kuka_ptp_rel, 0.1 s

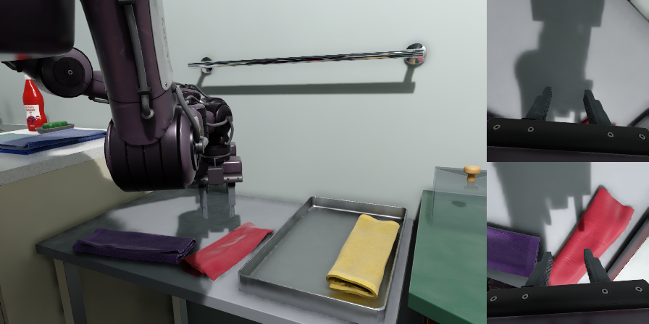R joints 11 -5 -29 79 34 -91 -36, 473 -54 800, 0 0 -100, 52 -85 0, 48. L joints 46 -11 -16 29 -15 -75 -116, 616 40 800, 0 0 -100, 52 -85 0, 48. Torso joints 809. Base. Camera -158 -472 1104, 85 47 -25, 47 -88 -4

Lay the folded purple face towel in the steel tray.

R: PTP_REL {A1 0.00, A2 -0.01, A3 0.06, A4 -0.01, A5 -0.02, A6 0.01, A7 -0.04}
L: PTP_REL {A1 0.08, A2 -0.04, A3 -0.02, A4 -0.15, A5 0.05, A6 0.05, A7 -0.02}
SET_base({forward -7.3, left 1.6, turn_left 2.06})
